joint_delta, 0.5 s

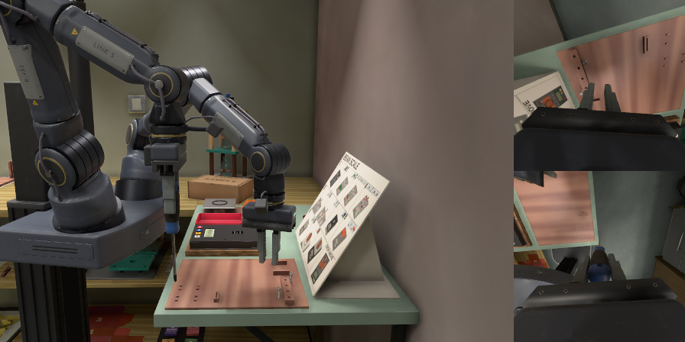R joints 9 0 1 120 -23 59 -7, 330 -297 227, 0 0 -100, 20 -98 0, 33. L joints -50 76 -25 59 10 60 -64, 500 -159 74, 0 1 -100, -99 14 0, 18. Torso joints 567. Base. Camera 616 -1023 443, -16 97 -19, 99 17 1

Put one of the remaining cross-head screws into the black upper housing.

R500499500500501501500467 L532620491294517578616500 B500500500
